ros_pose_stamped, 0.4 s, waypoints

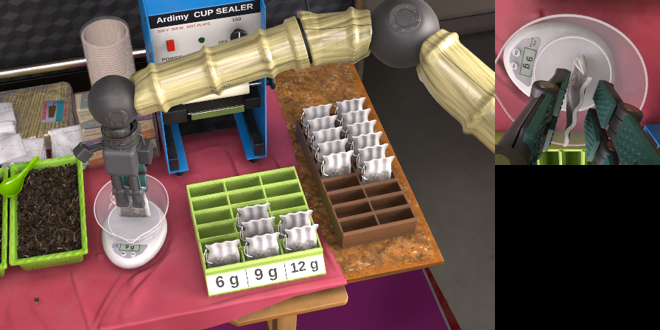R 920 -105 107, 0 0 -100, 42 -91 0, 26. Base. Camera 235 640 1274, 34 -58 -74, -87 -48 -2
pose: {position: {x: 0.9204, y: -0.1048, z: 0.1073}, orientation: {x: 0.977, y: 0.213, z: 0.001, w: 0.001}}
gripper: {position: 0.0263}
base: {forward: 0.0000, left: 0.0000, turn_left: 0.000}

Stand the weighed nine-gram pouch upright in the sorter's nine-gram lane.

pose: {position: {x: 0.9189, y: -0.1052, z: 0.1067}, orientation: {x: 0.977, y: 0.214, z: 0.004, w: 0.002}}
gripper: {position: 0.0063}
base: {forward: 0.0002, left: 0.0009, turn_left: 0.000}
